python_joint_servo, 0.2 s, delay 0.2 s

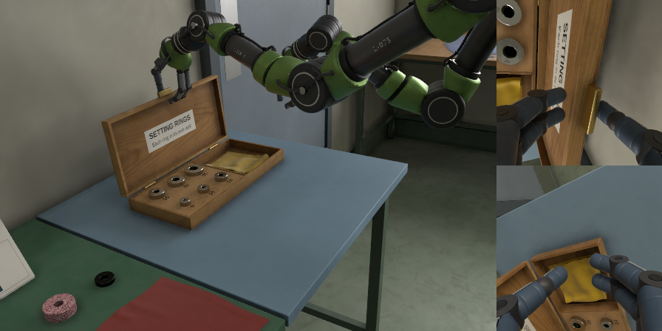R joints -14 16 110 -21 -74 -154, 636 -134 182, 27 0 -96, -93 25 -26, 23, tips 0 -21 145, 12 19 146, -12 20 146. L joints -11 48 63 -15 -50 -163, 862 105 243, 38 0 -93, 92 5 38, 28, tips 0 24 146, 12 -22 147, -12 -22 147. Torso joints 638. Base. Camera -41 1047 625, 52 -74 -43, -83 -55 -6
right.servo_j([-0.243, 0.276, 1.925, -0.375, -1.297, -2.691])
right.gripper.move(0.023)
right.move_thumb(0.000, -0.021, 0.145)
right.move_index(0.012, 0.019, 0.146)
right.move_middle(-0.012, 0.020, 0.146)
left.servo_j([-0.189, 0.844, 1.091, -0.268, -0.876, -2.838])
left.gripper.move(0.028)
left.move_thumb(0.000, 0.024, 0.146)
left.move_index(0.012, -0.022, 0.147)
left.move_middle(-0.012, -0.022, 0.147)
torso.move(0.638)
base.move(0.000, 0.000, 0.000)

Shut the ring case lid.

right.servo_j([-0.243, 0.277, 1.923, -0.375, -1.297, -2.691])
right.gripper.move(0.024)
right.move_thumb(0.000, -0.020, 0.145)
right.move_index(0.012, 0.020, 0.146)
left.servo_j([-0.206, 0.714, 1.378, -0.244, -1.079, -2.878])
left.gripper.move(0.026)
left.move_thumb(0.000, 0.021, 0.145)
left.move_index(0.012, -0.021, 0.147)
left.move_middle(-0.012, -0.021, 0.147)
